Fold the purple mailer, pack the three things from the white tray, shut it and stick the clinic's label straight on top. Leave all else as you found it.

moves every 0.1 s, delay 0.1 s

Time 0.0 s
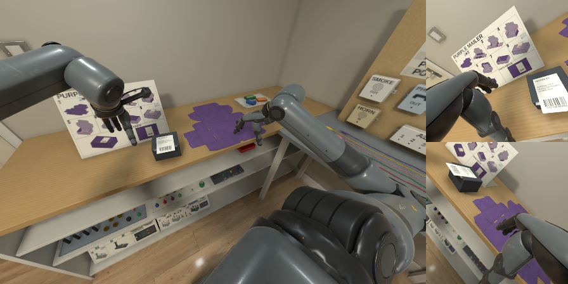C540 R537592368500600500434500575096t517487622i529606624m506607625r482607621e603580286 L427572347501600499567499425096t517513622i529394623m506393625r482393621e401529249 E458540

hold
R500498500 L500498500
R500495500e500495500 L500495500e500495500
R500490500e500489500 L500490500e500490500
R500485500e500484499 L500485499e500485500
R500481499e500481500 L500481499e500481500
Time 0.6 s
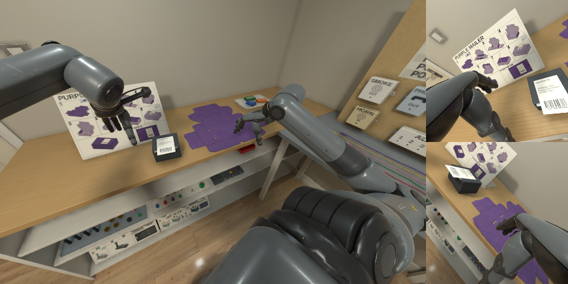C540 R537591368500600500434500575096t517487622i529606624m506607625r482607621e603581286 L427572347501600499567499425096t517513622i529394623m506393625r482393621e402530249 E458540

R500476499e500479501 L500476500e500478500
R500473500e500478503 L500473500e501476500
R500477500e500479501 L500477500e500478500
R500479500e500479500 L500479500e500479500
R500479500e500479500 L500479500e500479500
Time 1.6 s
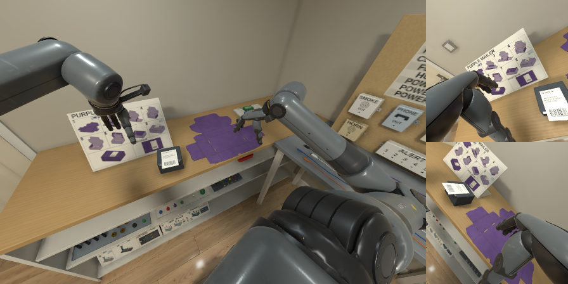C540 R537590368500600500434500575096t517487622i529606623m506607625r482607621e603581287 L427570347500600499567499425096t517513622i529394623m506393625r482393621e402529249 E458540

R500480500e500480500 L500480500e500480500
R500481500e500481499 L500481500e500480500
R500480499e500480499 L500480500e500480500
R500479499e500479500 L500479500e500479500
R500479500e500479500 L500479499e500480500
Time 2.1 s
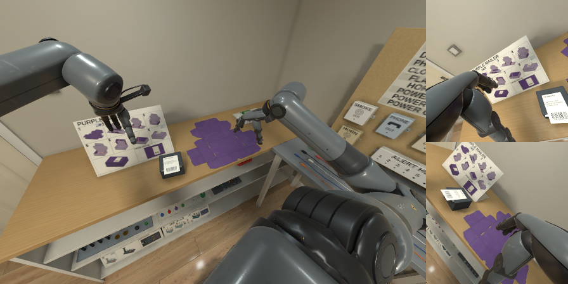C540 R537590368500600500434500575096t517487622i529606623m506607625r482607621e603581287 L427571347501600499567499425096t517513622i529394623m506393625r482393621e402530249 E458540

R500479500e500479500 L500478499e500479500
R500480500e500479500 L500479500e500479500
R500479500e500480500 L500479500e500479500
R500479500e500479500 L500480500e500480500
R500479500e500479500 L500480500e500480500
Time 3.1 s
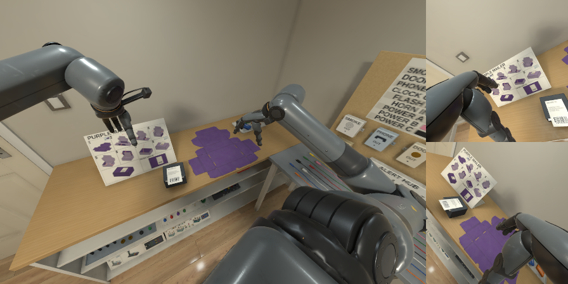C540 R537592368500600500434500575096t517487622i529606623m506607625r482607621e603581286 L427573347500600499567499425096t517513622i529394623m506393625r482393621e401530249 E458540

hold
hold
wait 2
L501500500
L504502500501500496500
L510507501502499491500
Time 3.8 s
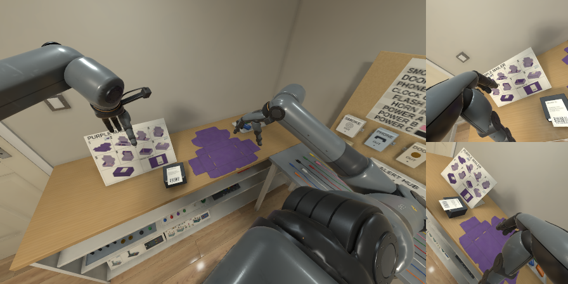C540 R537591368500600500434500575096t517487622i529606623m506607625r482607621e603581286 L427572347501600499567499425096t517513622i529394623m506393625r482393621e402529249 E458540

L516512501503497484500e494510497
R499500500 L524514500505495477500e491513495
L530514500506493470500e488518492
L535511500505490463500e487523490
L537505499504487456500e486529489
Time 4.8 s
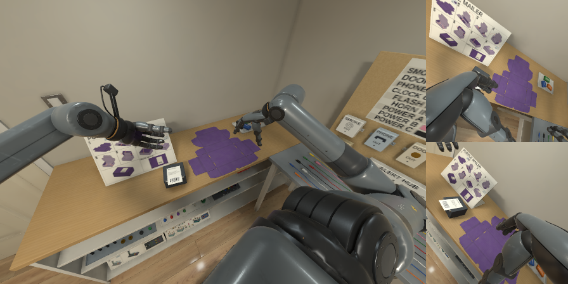C540 R537592368500600500434500575096t517487622i529606623m506607625r482607621e603581286 L458572348590528534543424452096t517513622i529394623m506393625r482393621e390553239 E458540

L463475505483466425500e491543467
L442486504480465422500e494542465
L425502502477464421500e498542462
L414523495476464419500e501540460
L411545486475465419500
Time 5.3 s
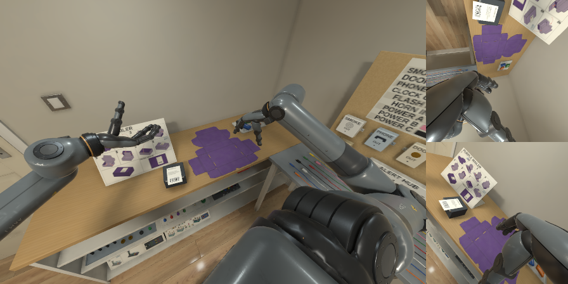C540 R537592368500600500433500575096t517487622i529606623m506607625r482607621e603580286 L433560353525456586439423479096t517513622i529394623m506393625r482393621e386574222 E458540

L414567476475465421500
L424582465475464423500
L438591455476463427500
L451586451479464437500
L460572452482467449500e513518471
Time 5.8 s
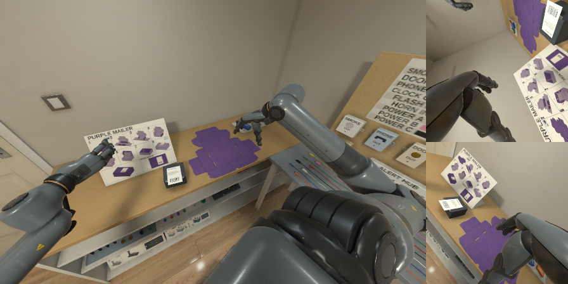C540 R537592368500600500434500575096t517487622i529606623m506607625r482607621e603581286 L388599339446536576426524437096t517513622i529394623m506393625r482393621e389590199 E458540

L468559455483471459500e512515477
L477552457484475465500e511512481
L487546458485479469500e510510483
L494540461486482473500e509508485
L500533466488486477500e507506488
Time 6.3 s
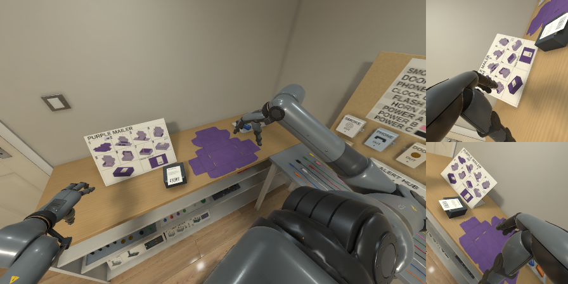C540 R537592368500600500434500575096t517487622i529606624m506607625r482607621e603581286 L373633313469590532493531405096t517513622i529394623m506393625r482393621e395597186 E458540

L503525472490489482500e506505490
L504518478492491486500e505503492
L504513484494494490500e503502495
L503508491496497494500e502501497
L501503496
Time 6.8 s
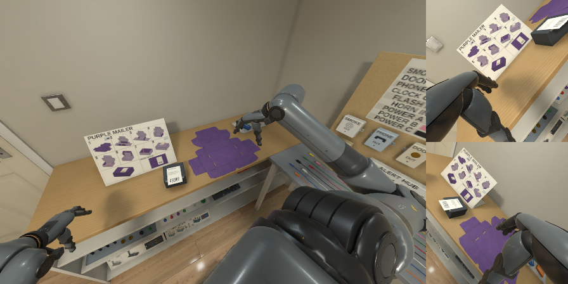C540 R537592368500600500434500575096t517487622i529606624m506607625r482607621e603581286 L376647299496599512519512403096t517513622i529394623m506393625r482393621e398600181 E458540

hold
L500500500500500500500
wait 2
R500501500
R498504501499501501500
R495508503498502501500e497506503
R492513504498502502500e494510505
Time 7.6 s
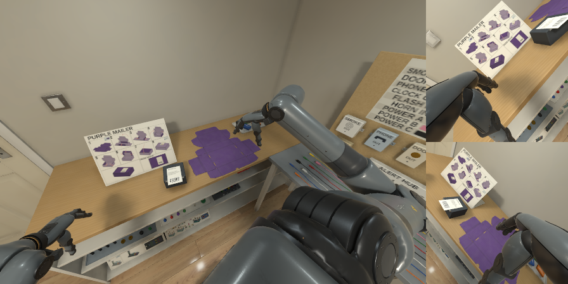C540 R536592368500600499434500575096t517487622i529606623m506607625r482607621e603581286 L376648298498599510521510403096t517513622i529394623m506393625r482393621e398600181 E458540

R488518505497503502500e492513506
R484522505496503502500e490514508
R479526505495503503500e488516509
R473530504495503503500e486518510 L500500500
R468532503495503503500e483520512
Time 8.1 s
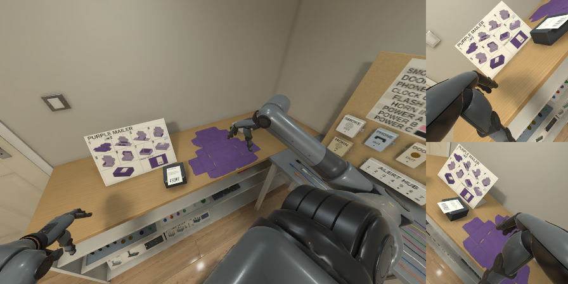C540 R529603371496600492438503578096t517487622i529606623m506607625r482607621e598588290 L376648298498599510521510403096t517513622i529394623m506393625r482393621e398600181 E458540

R462534501495503503500e480521513
R456535498495502502500e477521514
R450535494496501501500e475520515
R445534490497500501500e473520515
R441532485497499500500e471519516
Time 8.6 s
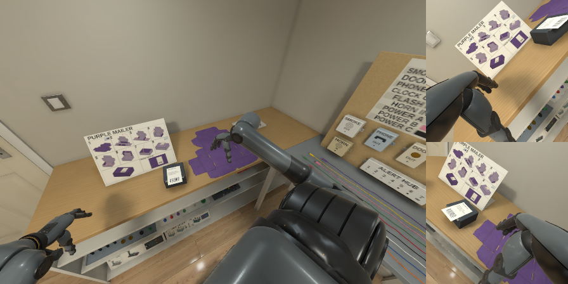C540 R507622370492598483441509580096t517487622i529606623m506607625r482607621e587598298 L376647298498599510521510403096t517513622i529394623m506393625r482393621e398600181 E458540

R439529481499497500500
R437526477500496500500
R438523472502495499500e467512515
R439519469503494499500e468508515
R442516467504494500500e469506514
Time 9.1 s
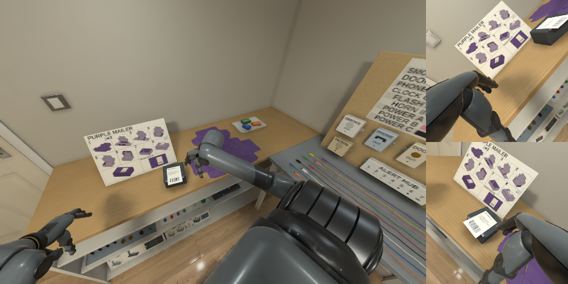C540 R474637359494598480437512576096t517487622i529606623m506607625r482607621e569606307 L376647298498599510521510403096t517513622i529394623m506393625r482393621e398600181 E458540

R446513465505493500500e470505513
R452511464506493500500e471504512
R458509465507493500500e474502511
R463507467507493500500e476500509
R469506470506493500500e478499508
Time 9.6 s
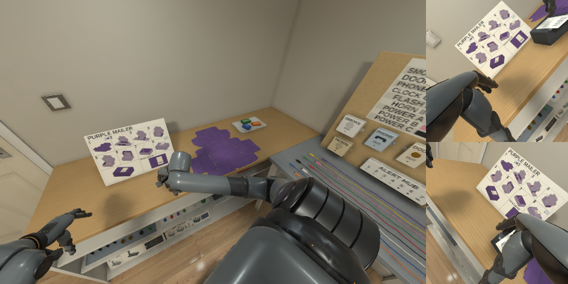C540 R446644341498599490428506569096t517487622i529606623m506607625r482607621e553609315 L376647298498599510521510403096t517513622i529394623m506393625r482393621e398600181 E458540

R475505473505493501500e482498507
R481504478505494501500e486498505
R486502483504496501500e489498504
R490501487503497501500e492499503
R494501492e495499502
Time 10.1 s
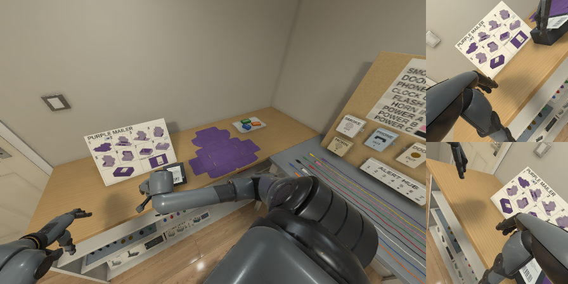C540 R433647329498600500420499560096t517487622i529606623m506607625r482607621e543608318 L376647298498599510520510403096t517513622i529394623m506393625r482393621e398600181 E458540

hold
R500500499500499500500
hold
R500500500
hold
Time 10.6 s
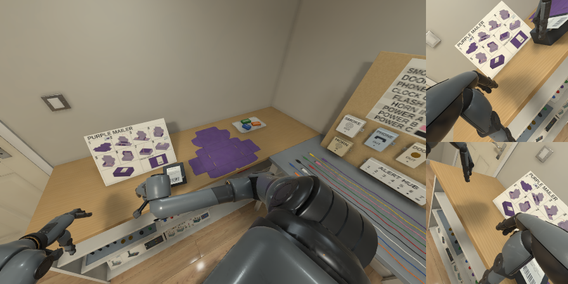C540 R431647326498600501419498559096t517487622i529606623m506607625r482607621e542608319 L376647298498599510521510403096t517513622i529394623m506393625r482393621e398600181 E458540

B500500497
B500500492
B500500484
B500500476
R501500501 B500500469
L501500501 B500500463
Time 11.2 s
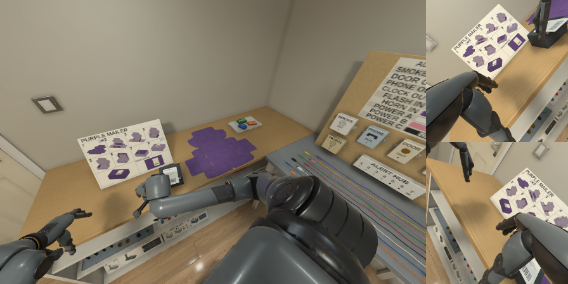C540 R431647327498600502419498559096t517487622i529606623m506607625r482607621e542608319 L376647298498599510521510403096t517513622i529394623m506393625r482393621e399600181 E458540

R501500501 B500500457
B500500451
B500500445
R501500500 L501499501 B500500440
R501500500500501500500 B500500435
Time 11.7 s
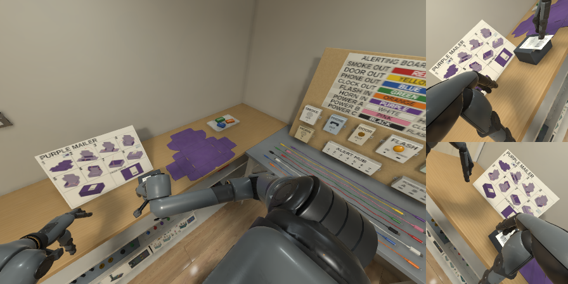C540 R431647327498600501419498559096t517487622i529606623m506607625r482607621e542607319 L376648298498599510521510403096t517513622i529394623m506393625r482393621e399600181 E458540

B500500431
R501499500 B500500427
B500500423
B500500420
L501500501 B500500418
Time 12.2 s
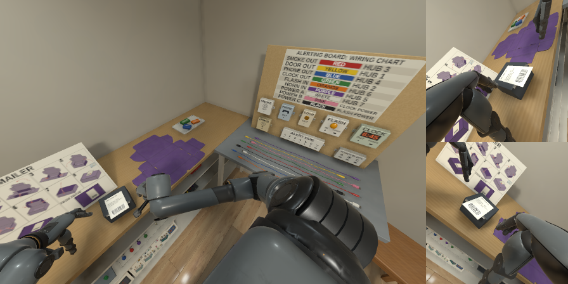C540 R432647327498600501420498559096t517487622i529606623m506607625r482607621e542608319 L376647298498599510520510403096t517513622i529394623m506393625r482393621e399600181 E458540

B500500416
B500500415
B500500414
B500500414
B500500415
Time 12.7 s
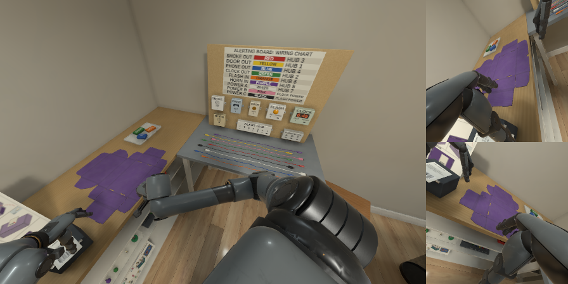C540 R432647327498600501420498559096t517487622i529606623m506607625r482607621e542608319 L376647298498599510520510403096t517513622i529394623m506393625r482393621e398600181 E458540

B500500417
B500500419
R500500500 B500500421
B500500424
L500500499 B500500428
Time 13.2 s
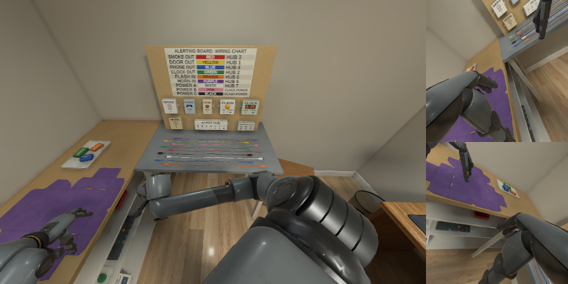C540 R431647327498600501420498559096t517487622i529606623m506607625r482607621e542608319 L376647298498599510520510403096t517513622i529394623m506393625r482393621e398600181 E458540

B500500432
B500500437
B500500442
B500500448
B500500454
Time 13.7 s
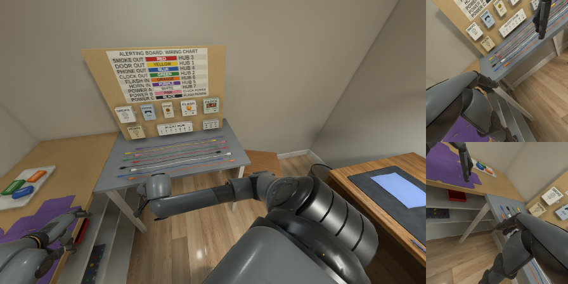C540 R431647327498600501420498559096t517487622i529606623m506607625r482607621e542608319 L376648298498599510520510403096t517513622i529394623m506393625r482393621e398600181 E458540

R499500499 L499500499 B500500460
B500500467
B500500474
L500499499 B500500480
B500500487
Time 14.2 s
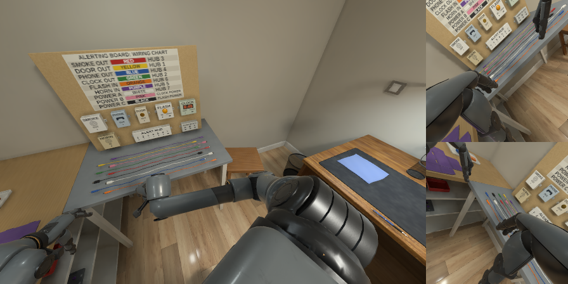C540 R431647327498600501420498559096t517487622i529606623m506607625r482607621e542608319 L376648298498599510520510403096t517513622i529394623m506393625r482393621e398600181 E458540

R499500499500499500500 L499500499
B503500501
L500500499 B510500506
B519500511
B527500517
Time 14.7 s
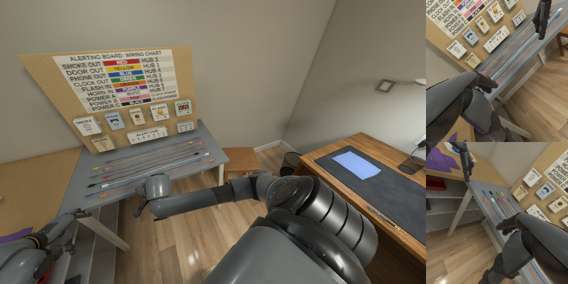C540 R431647327498600502419497559096t517487622i529606623m506607625r482607621e541608320 L376647298498599510520511403096t517513622i529394623m506393625r482393621e398600182 E458540

B535501521
R498501501 L498502501 B542501526
L498501500 B549501528
B554502530
B559502534
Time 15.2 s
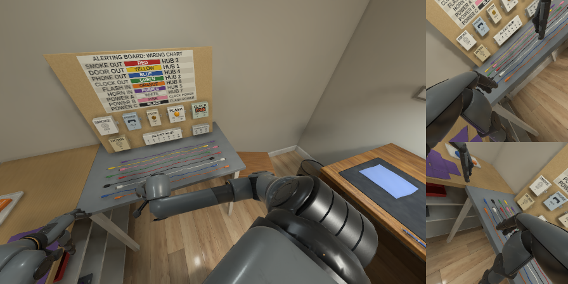C540 R431647327498600501419497559096t517487622i529606623m506607625r482607621e541608319 L376647298498599510521511403096t517513622i529394623m506393625r482393621e398600181 E458540

L499501500 B564502536
B568502537
B569503539
B570503540
B571503539
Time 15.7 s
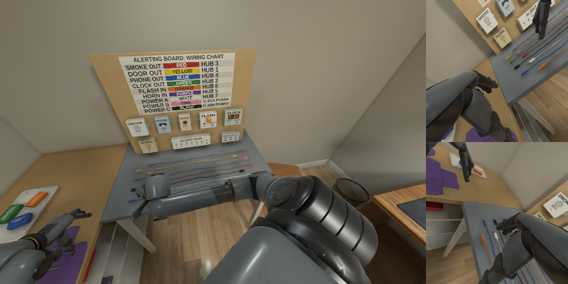C540 R431647326498600501419498559096t517487622i529606623m506607625r482607621e542608319 L376647297498599510521510403096t517513622i529394623m506393625r482393621e398600180 E458540

B570502538
B567502537
B564502536
B561502535
B556502532
